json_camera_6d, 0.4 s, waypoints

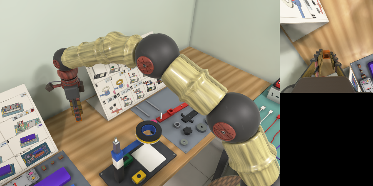R -272 92 1026, -1 77 64, 29 61 -73, 25. Base. Camera 795, 0 -77 -64
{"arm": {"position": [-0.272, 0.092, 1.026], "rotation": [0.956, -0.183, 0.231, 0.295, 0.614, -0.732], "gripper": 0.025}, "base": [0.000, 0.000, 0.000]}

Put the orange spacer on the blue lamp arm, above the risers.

{"arm": {"position": [-0.208, 0.065, 0.888], "rotation": [0.897, -0.280, 0.343, 0.442, 0.575, -0.689], "gripper": 0.015}, "base": [0.000, 0.000, 0.000]}
